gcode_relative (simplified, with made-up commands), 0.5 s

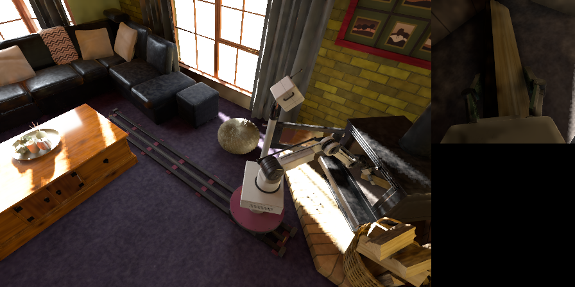R 951 335 6, 72 -28 -64, -37 -93 0, 83. Base. Camera -171 -1064 1602, -13 69 -71, 98 20 1

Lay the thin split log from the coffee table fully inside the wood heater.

G91 G1 X0.7 Y-0.2 Z-4.1 A-0.3 B1.0 C0.1 S98.4
M100 (base) 0.0 -0.2 0.0
